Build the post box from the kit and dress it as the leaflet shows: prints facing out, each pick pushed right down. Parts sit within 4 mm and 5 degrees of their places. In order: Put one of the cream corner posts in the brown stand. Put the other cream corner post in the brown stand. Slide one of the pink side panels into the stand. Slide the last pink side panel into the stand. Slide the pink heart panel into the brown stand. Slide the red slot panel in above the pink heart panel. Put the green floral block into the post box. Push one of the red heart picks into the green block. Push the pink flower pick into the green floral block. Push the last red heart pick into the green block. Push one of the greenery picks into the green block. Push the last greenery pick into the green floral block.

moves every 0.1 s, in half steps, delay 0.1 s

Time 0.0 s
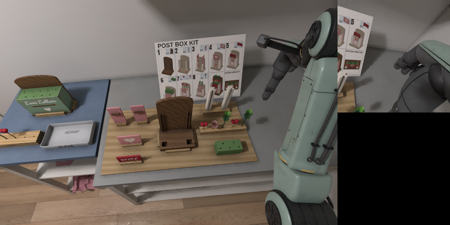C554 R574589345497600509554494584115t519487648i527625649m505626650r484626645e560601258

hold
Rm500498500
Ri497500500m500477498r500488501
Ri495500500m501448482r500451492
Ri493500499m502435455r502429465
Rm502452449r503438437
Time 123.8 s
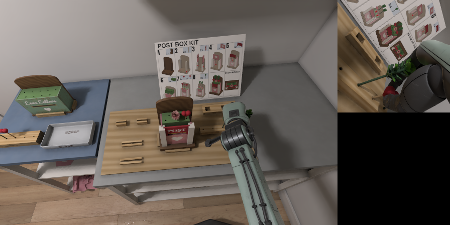C554 R562652348544587522498477597000t519542648i522568650m508553583r487549573e548592221

R500496500m500500496r500501497
R498478501
R500458503m500500497r500501497
R500440503m500501497
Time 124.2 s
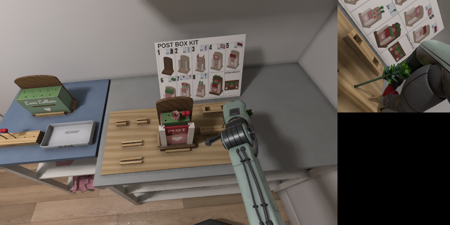C554 R562649348544587522498476597000t519542648i522568650m508553578r487550570e548592221

R499426498r500501498
R493412498
R486400499
R476394496r500501499
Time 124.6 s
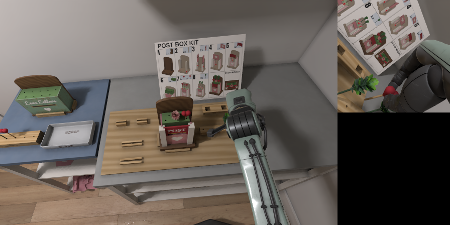C554 R561632348544587522498476597000t519542648i522568650m508554576r487551568e548593220

R468394496
R455398493
R445404491
R433414488
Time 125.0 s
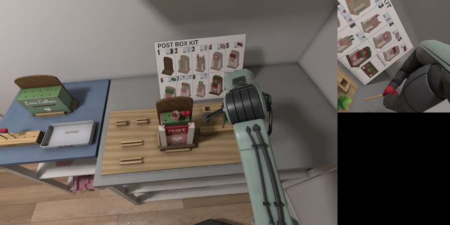C554 R553609347544587522498476597000t519542648i522568650m508554576r487551567e547592223

R422422487
R412436485
R403448484
R397460482
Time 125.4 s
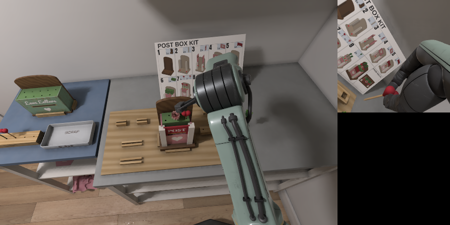C554 R536593343544587522498476597000t519542648i522568650m508554576r487551567e543591230

R394474482
R389490483
R388504481
R394522482
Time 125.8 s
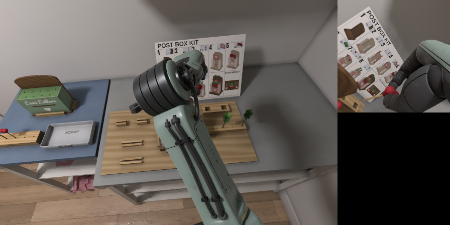C554 R512589339544587522498476597000t519542648i522568650m508554576r487551567e534589236

R401536484
R420552486
R441562489500500500500
R468558493
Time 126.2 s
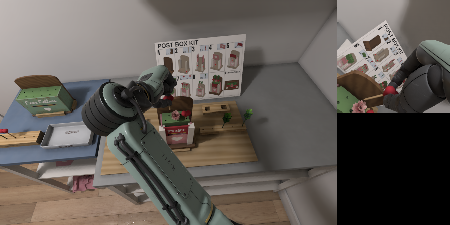C554 R492598336545587522498476597000t519542648i522568650m508554576r487551567e527588237

R490544498
R500524500
hold
hold
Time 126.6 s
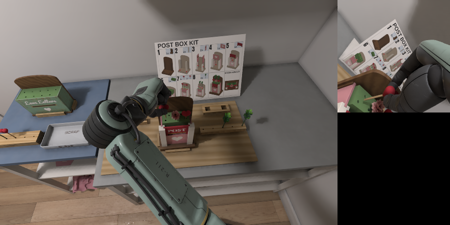C554 R490606335545587522498476597000t519542648i522568650m508554576r487551567e527588235

hold
hold
R495506494
R491512489
R498512494
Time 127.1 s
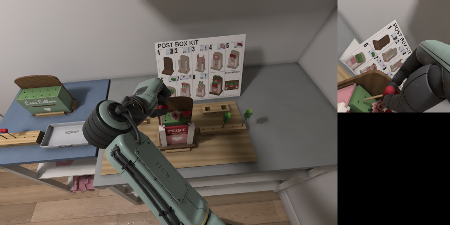C554 R489606335544587522498476597000t519542648i522568650m508554576r487551567e527588235

R504508502
R505508506
R505508506
R505506503
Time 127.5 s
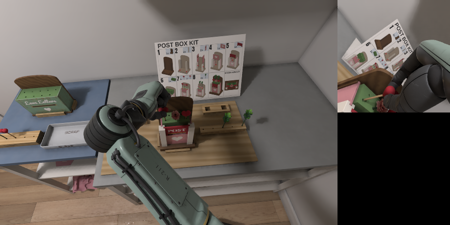C554 R489608334544587522498476597000t519542648i522568650m508554576r487551567e527588234

R503506500
hold
Rt502510497
hold
